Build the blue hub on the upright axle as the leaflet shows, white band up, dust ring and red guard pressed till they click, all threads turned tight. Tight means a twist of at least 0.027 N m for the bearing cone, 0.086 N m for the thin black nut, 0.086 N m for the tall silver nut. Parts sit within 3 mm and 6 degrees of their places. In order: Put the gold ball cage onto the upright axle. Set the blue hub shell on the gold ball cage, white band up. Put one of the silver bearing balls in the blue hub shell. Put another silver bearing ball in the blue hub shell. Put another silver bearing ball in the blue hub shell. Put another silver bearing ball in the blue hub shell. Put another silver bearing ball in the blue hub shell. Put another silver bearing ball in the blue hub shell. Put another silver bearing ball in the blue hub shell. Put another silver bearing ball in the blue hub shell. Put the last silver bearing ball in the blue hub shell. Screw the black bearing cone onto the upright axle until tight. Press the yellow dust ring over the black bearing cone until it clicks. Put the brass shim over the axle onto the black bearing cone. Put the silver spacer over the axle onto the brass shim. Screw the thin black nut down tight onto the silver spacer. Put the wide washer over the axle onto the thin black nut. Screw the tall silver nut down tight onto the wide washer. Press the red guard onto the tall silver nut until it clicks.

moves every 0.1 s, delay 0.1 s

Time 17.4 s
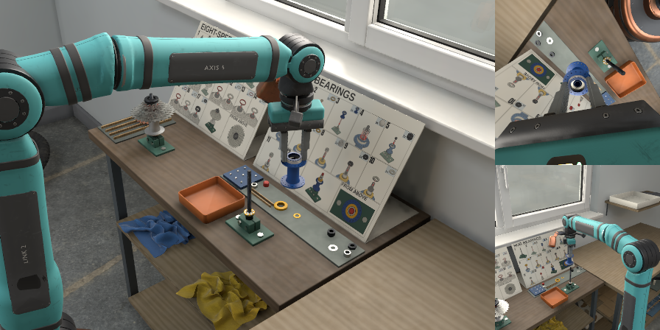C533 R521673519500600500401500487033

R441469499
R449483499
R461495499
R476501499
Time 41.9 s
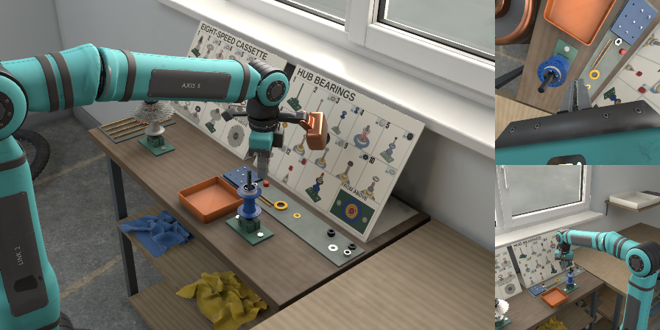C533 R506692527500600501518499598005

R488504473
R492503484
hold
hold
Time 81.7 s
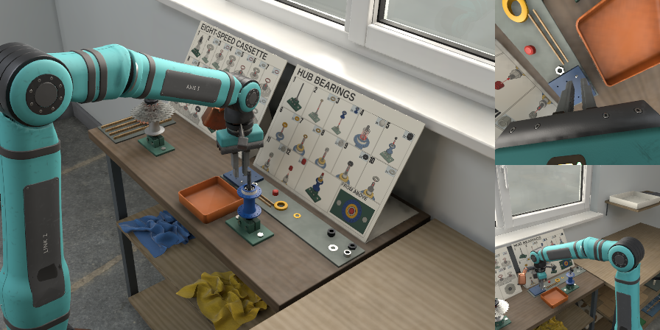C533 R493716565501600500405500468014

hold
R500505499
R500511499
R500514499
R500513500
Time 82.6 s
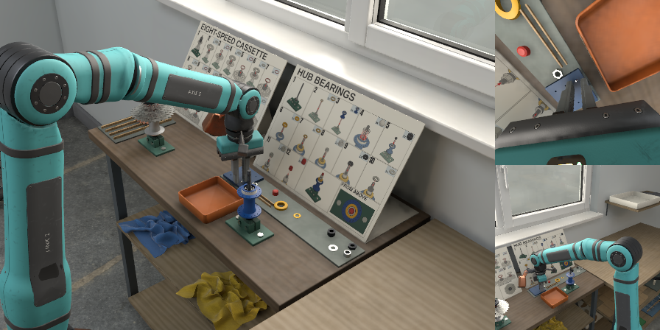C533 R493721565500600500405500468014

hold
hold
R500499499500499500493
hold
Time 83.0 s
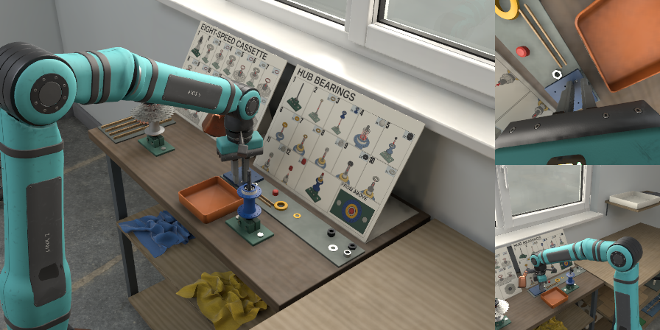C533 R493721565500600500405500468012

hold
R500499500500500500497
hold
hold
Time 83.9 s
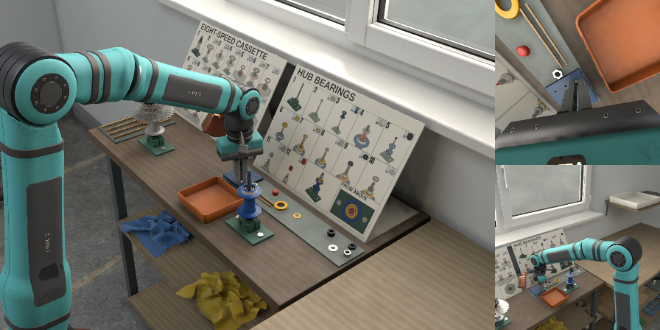C533 R493721565500600500405500467005

R499487495501498500500
R497476489501493500500
R495461477501482500500
R493454465500469500500
R492453457500457500500
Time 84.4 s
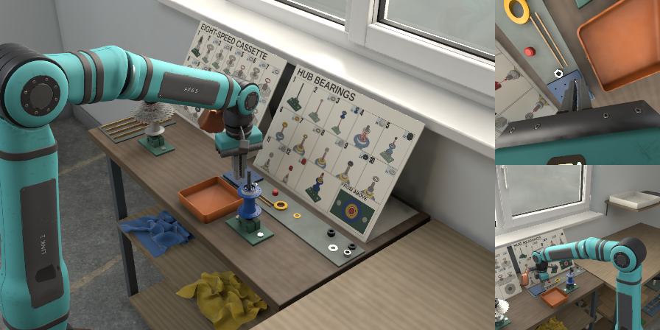C533 R492714562500600501409500459005

R492456453499450500500
R493462453499446500500
R495466452499444500500
R497470450499443500500
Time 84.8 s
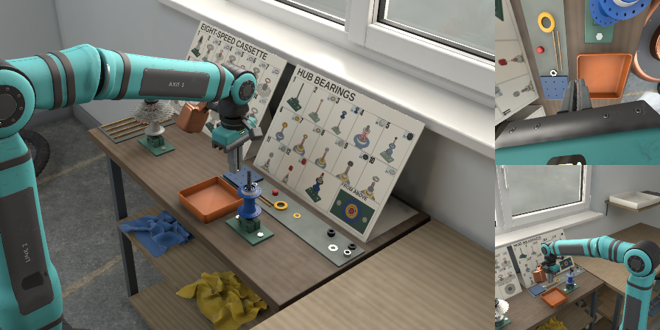C533 R490701548500600501440501420005

R499473447499443500500
R503478445499448500500
R506483444499454500500
R510491449499465499500
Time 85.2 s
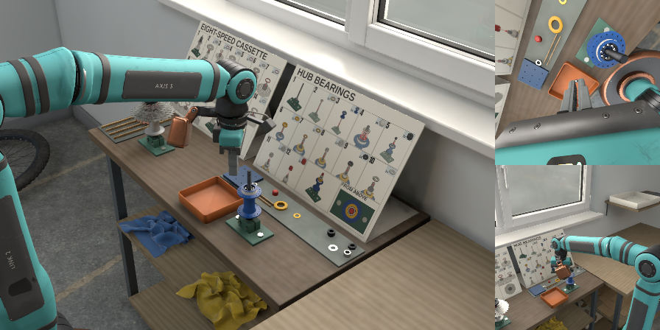C533 R489694533500600501494501400005

R512497457499476499500
R512502467499486499500
R510504477499492500500
R507504486
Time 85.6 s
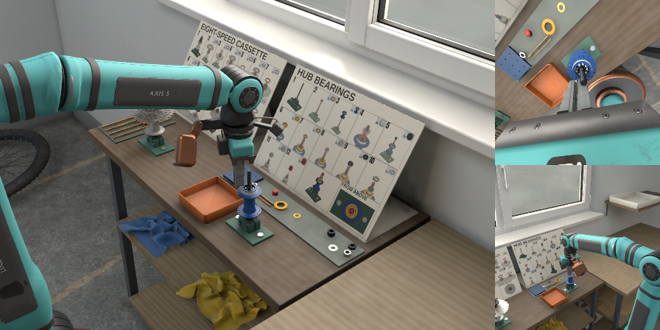C533 R493693520500600501520501402005

hold
hold
hold
hold
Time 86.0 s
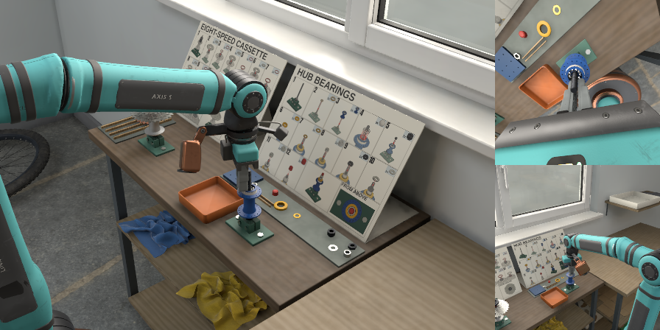C533 R494694518500600500523500403005

R499499500500500500510
R499499500500500500509
hold
hold
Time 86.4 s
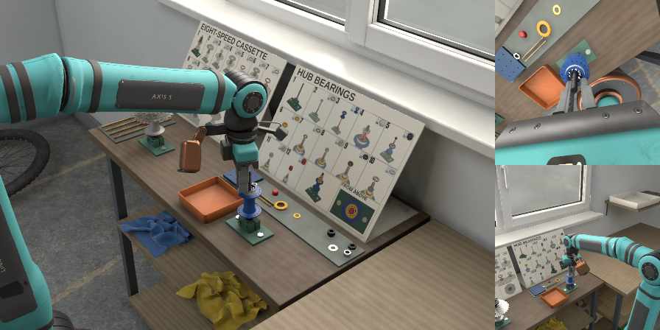C533 R494694518500600500523500403014

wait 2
R493495490500501500515
R489492480
R491490471
R502492468500502499500
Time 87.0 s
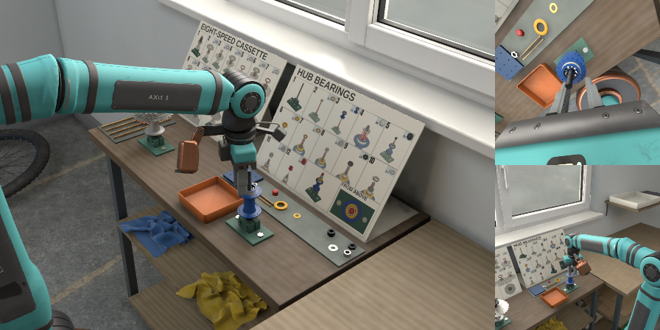C533 R493693515500600500522500402029

R523499472500503499500
R542506479500505500500
R558513488499507500500
R565517495499508500500
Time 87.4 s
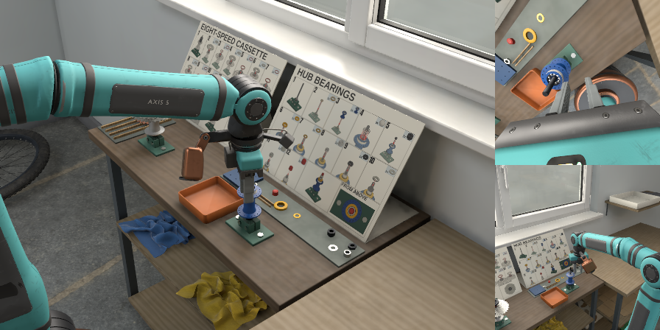C533 R499692507500600501519501402029

R568520500499508500500
R569522504500509499500
R568524507500509499500
R567527509500508499500
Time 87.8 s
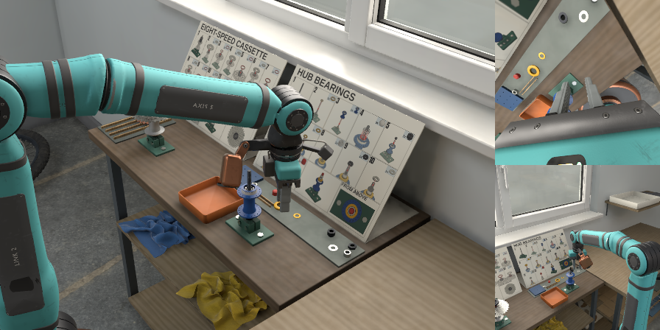C533 R519699507499600500510500401029

R564530510500507499500
R560533510500506499500
R548533509
R535531507
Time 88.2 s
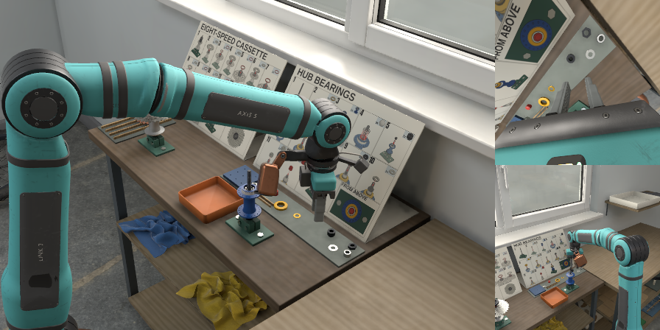C533 R539708510500600500503500400029

R519522504
R509512502
hold
hold
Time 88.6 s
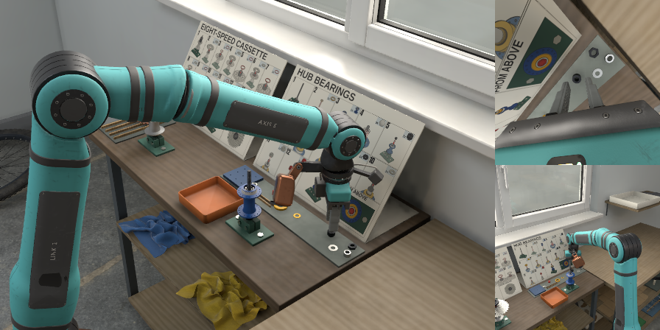C533 R546715511500600500502500400029

hold
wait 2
R499506500
R499512501
R499516501
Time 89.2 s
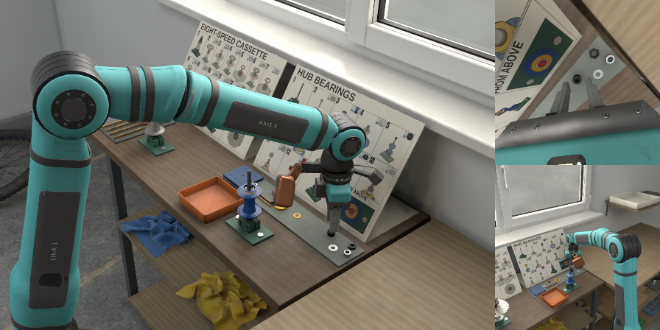C533 R546716511500600500502500400029

R499515501
R499510500
hold
hold
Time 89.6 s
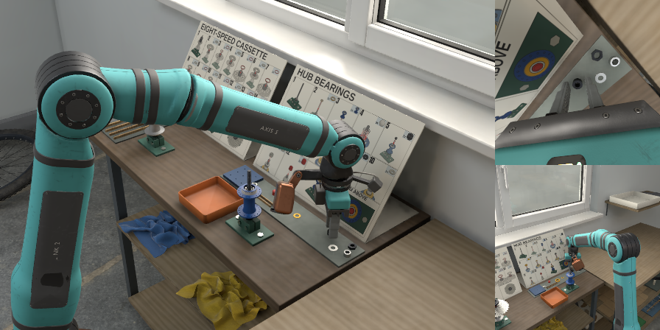C533 R546720511500600500502500400029

hold
hold
R498499500500500500471
hold
hold
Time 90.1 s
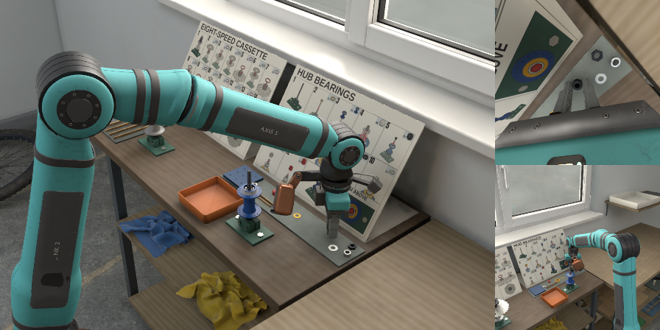C533 R546721511500600500502500400018

hold
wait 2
R498486500500499500500
R494472501500498500500
R486454502500493500500
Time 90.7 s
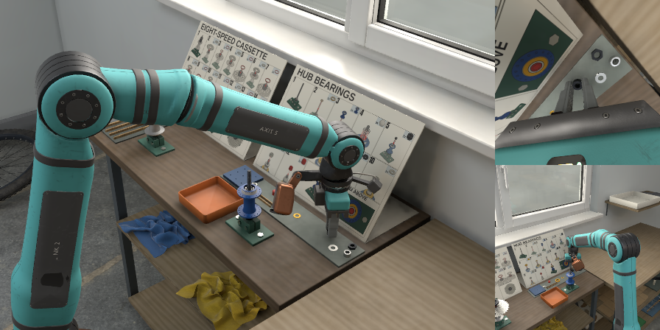C533 R546720511500600500502500400018

R476443504500489500500
R465439505500484500500
R456440507500482500500
R448445508500482500500
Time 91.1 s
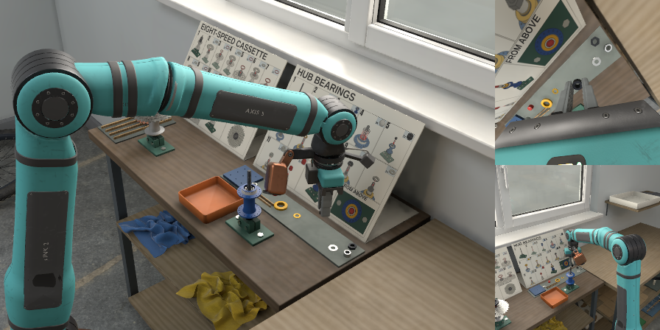C533 R539704512500600500513500401018

R443449509500484500500
R439454509500488500500
R437457509
R435462509
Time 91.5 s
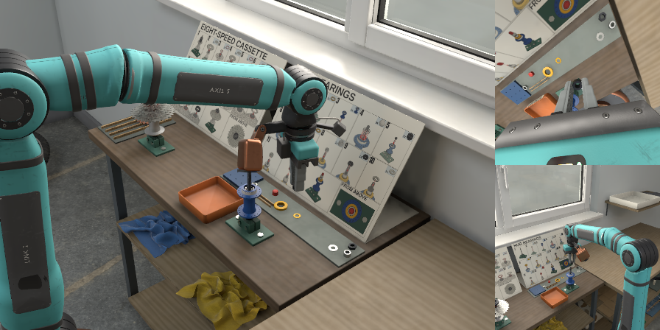C533 R522689515501600500529500404018

R435467509
R442476508
R452485507
R469492504
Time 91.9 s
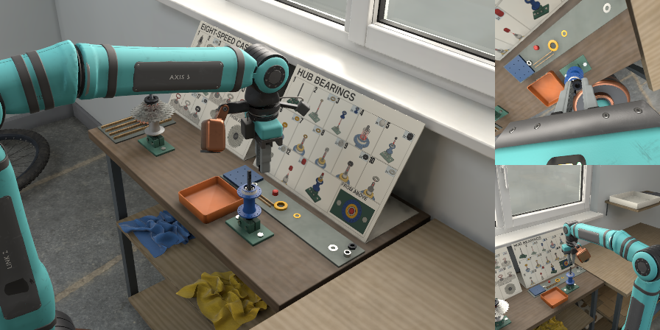C533 R504679518501600500531499405018

hold
R493498501500500501500
hold
hold
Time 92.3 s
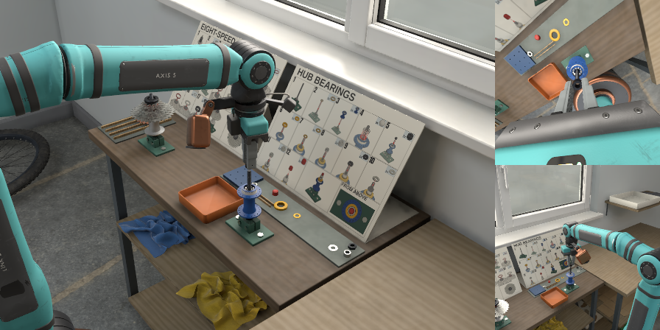C533 R498678519500600500531500405018

hold
R499503499
R499508499
R499514499
R500519499
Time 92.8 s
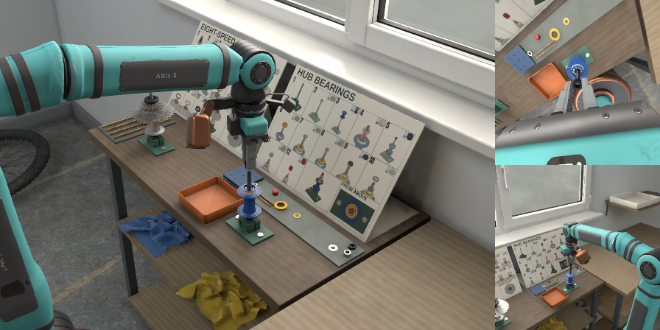C533 R498679519500600500531500405018

R499527499
R499533500
R499532500
R499526500
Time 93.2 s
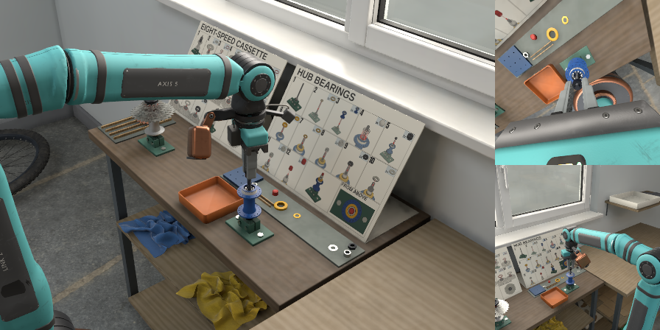C533 R498686519500600500531500405018

R499515499
hold
hold
hold
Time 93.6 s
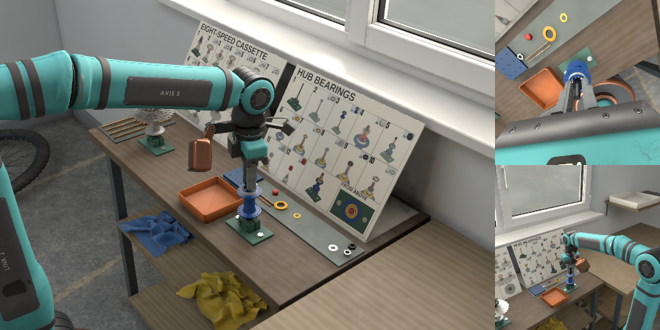C533 R498692519500600500531500405018

R498502499500523500500
R498501499500546500500
R498501499500567500500
R498500499500576501500
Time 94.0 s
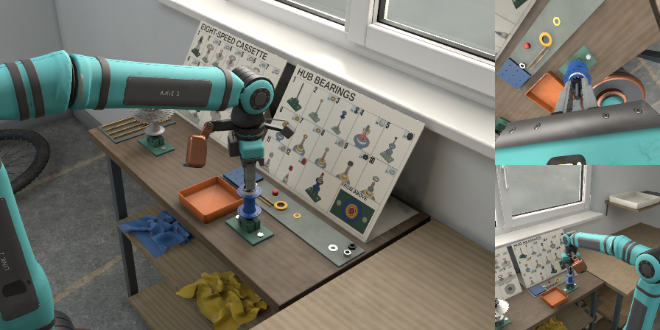C533 R498692519501600500507500400018

R498500499501579501500
R498499500501580500500
R499499500501581500500
R499499500500581500500
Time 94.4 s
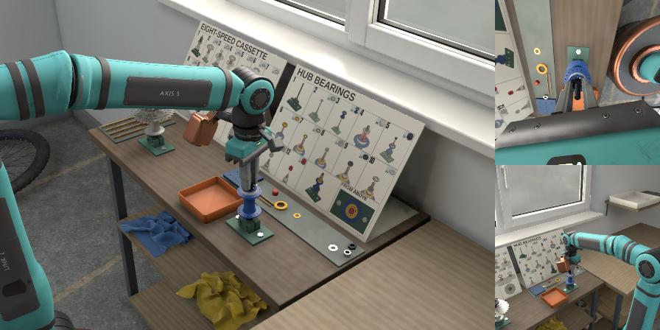C533 R498693519500600500433500426018

R499499500501581500500
R499499500501580500500
R499499500501580500500
R499499500501580500500
